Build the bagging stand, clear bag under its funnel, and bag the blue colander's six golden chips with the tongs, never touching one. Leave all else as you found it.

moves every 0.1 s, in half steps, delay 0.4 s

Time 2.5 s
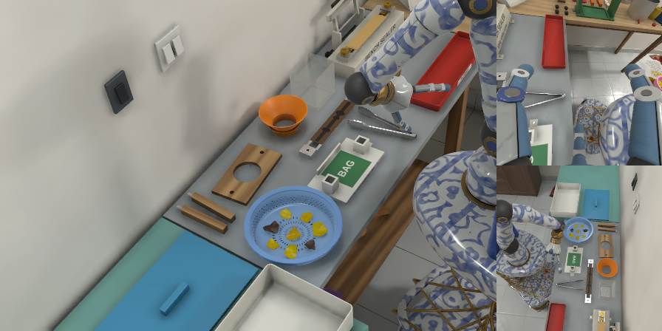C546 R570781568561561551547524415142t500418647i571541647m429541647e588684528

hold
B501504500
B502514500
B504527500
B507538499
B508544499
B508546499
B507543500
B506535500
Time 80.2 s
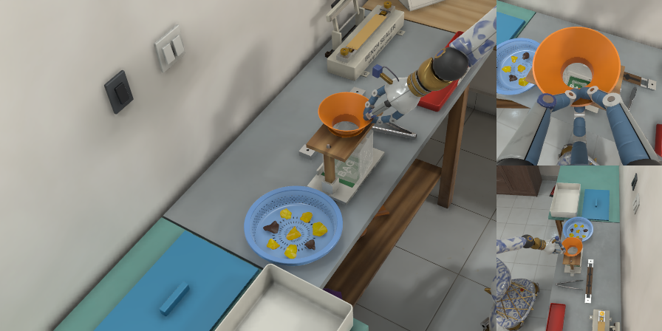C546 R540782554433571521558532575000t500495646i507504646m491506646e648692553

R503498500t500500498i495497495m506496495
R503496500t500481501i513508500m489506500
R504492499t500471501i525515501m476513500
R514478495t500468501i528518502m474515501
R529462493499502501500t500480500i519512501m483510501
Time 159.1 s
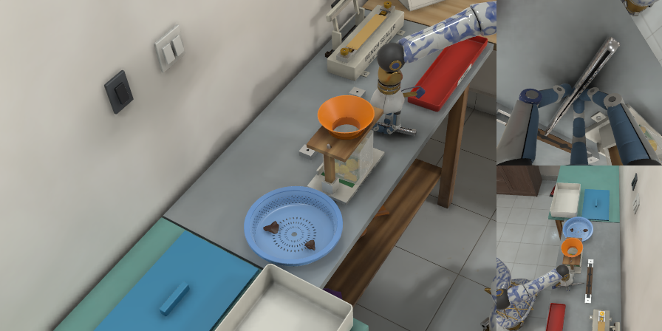C546 R555829592496600502461500408011t500477646i506505644m492505643e636745593

Rt500481500i530514501m473514502
Rt500477499i535516499m469516500
Rt500481499i519509500m474513499
Rt500495500i507504500m492504500
Rt500506501i496499501m504498501
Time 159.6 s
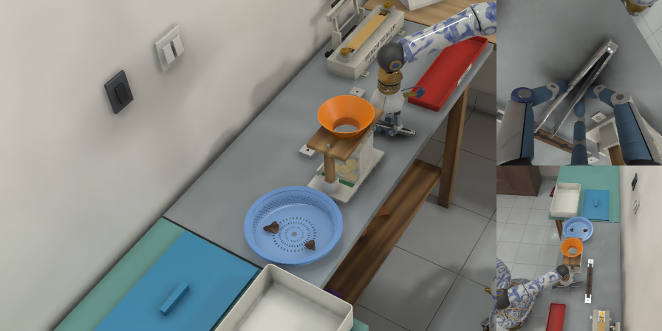C546 R555829592496600502461500408045t500462646i523514645m476514645e636745593

Rt500510501i495498502m508496502
Rt500508500i495498501m506497501
Rt500505500i495498501
Rt500503500
Ri496498500m501500500
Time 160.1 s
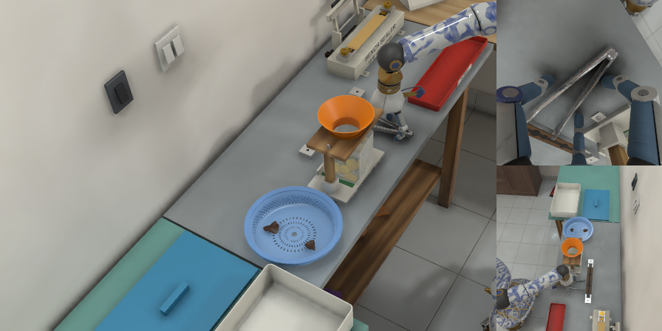C546 R555829592496600502461500408076t500453646i540522646m460522646e636745593

R500498500i496499500
R500480500
R501454501i499500500
R507426502i502500500e516464499
R518410502e528454501
R544406506i502501500e549444506
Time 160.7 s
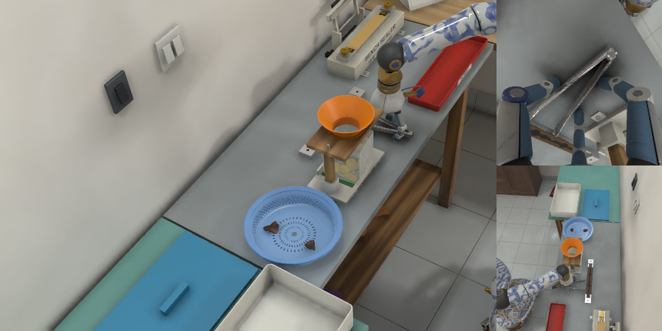C546 R555828592496600502461500408067t500458646i535520647m463521646e637744593

R566412510e567440511
R577424513e576444512
R574436513e575452507
R560454510
R542468507
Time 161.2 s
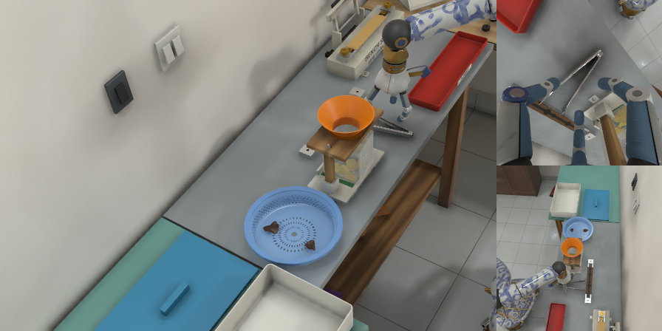C546 R562807593495600502461500408067t500458646i536521647m463521646e647731594

R522484504
hold
hold
hold
hold
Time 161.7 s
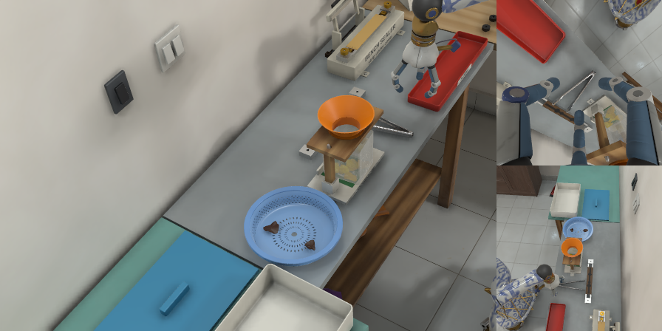C546 R577794595495600502461500408068t500458646i536521647m463521646e661722595

hold
hold
R500498500
hold
hold
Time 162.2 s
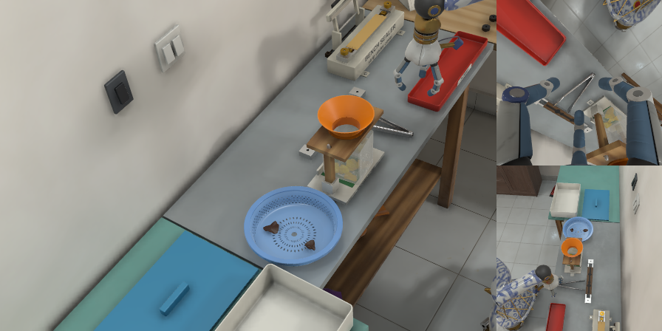C546 R577794595496600502461500408068t500458646i536521647m463521646e661722595

hold
hold
hold
hold
hold
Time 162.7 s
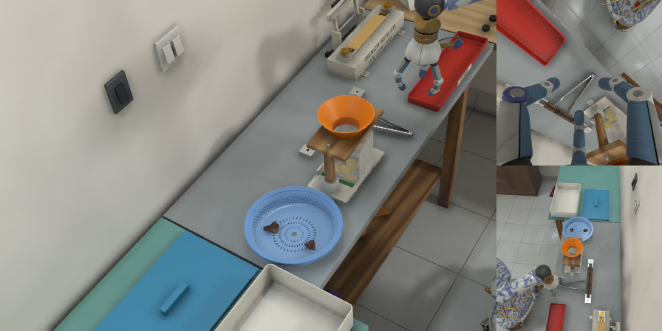C546 R577794595496600502461500408068t500458646i536521647m463521646e661722595

done
